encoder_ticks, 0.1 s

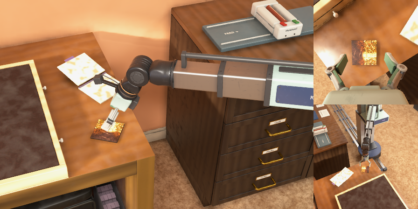R joints 34 85 107 107 2 -58 -4, 693 -431 56, 39 -23 -89, -52 -86 0, 96. Torso joints 593. Base. Camera 958 668 1087, -27 -71 -65, -94 34 2
2438,3010,107,107,2068,1390,2005,96,593,0,0,2048

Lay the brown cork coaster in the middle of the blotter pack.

2437,3002,109,109,2068,1398,2006,96,593,0,0,2048
